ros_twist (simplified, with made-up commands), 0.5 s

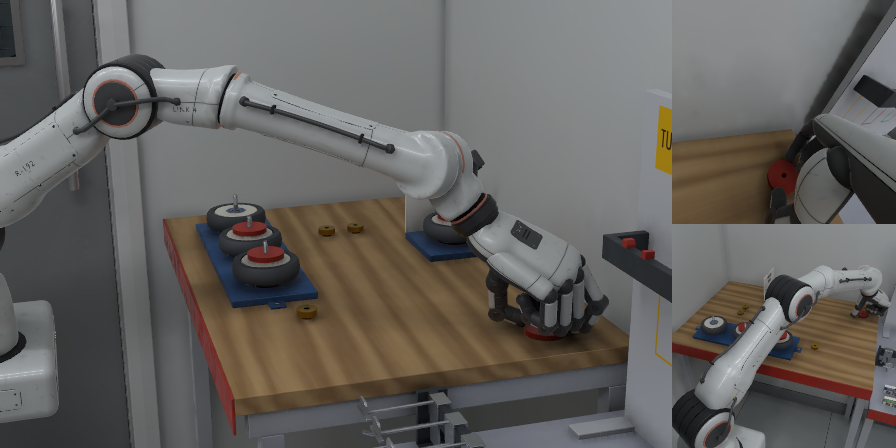R 840 -329 4, 17 21 -96, 76 -65 0, 30, tips 23 31 156, 23 102 158, 9 62 106, -14 57 94, -31 56 84. Base. Camera 220 -1579 590, 24 92 -30, 97 -26 -2

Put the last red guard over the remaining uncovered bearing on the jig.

twist: {linear: {x: -0.001, y: 0.001, z: 0.000}, angular: {x: 0.00, y: 0.00, z: 0.00}}
gripper: {position: 0.022}
thumb: {thumb_x: 0.002, thumb_y: 0.009, thumb_z: -0.004}
index: {index_x: 0.002, index_y: -0.010, index_z: -0.004}
middle: {middle_x: 0.000, middle_y: 0.000, middle_z: 0.000}
ring: {ring_x: 0.000, ring_y: 0.000, ring_z: 0.000}
little: {little_x: 0.000, little_y: 0.000, little_z: 0.000}
cmd_vel: {linear: {x: 0.000, y: 0.000}, angular: {z: 0.000}}
